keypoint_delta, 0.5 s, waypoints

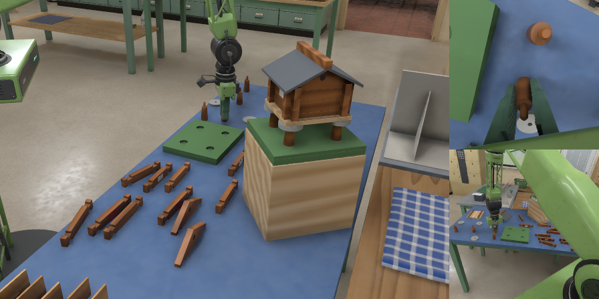R 13 660 1394, 0 100 0, -21 0 98, 21. Base. Camera 676, 1 49 87, 100 -2 0

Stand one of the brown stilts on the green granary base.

R460450460498500510502500490 B500500500
